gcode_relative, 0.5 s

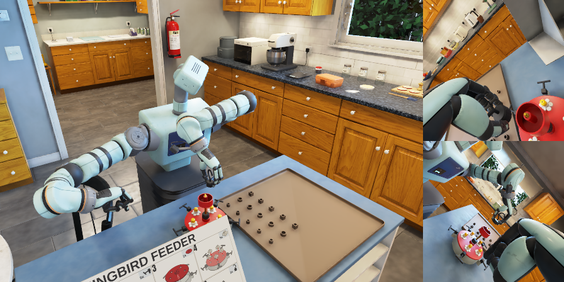R 483 -408 199, -1 42 -91, -1 91 42, 0, tips 18 37 68, 14 40 105, 5 37 63. L 500 -121 190, 0 1 -100, -94 -35 -1, 17, tips 13 -23 104, 20 -55 105, 5 -51 106. Base. Camera 1172 -576 752, -74 50 -45, 57 82 -1

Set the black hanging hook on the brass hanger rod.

T1 G91 G1 X0.2 Y0.2 Z0.2
T2 G91 G1 X2.0 Y-20.2 Z-14.4 A0.0 B0.0 C0.0 S2.2
